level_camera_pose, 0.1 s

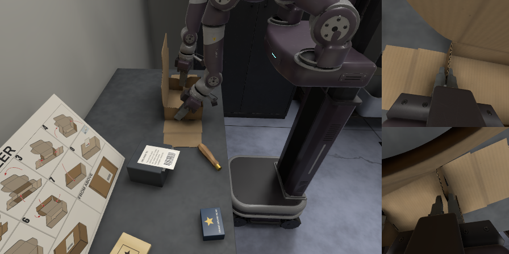R -40 552 958, -14 99 -1, 24 5 97, 15. L -52 577 730, -59 81 0, -1 0 100, 6. Base. Camera 604, 0 66 75, 100 0 0
R490638489486599499524505597015 L487644433441581500499500600006 B500500500

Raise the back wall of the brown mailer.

R488632490480598497520507598015 L487645433440580499499500600000
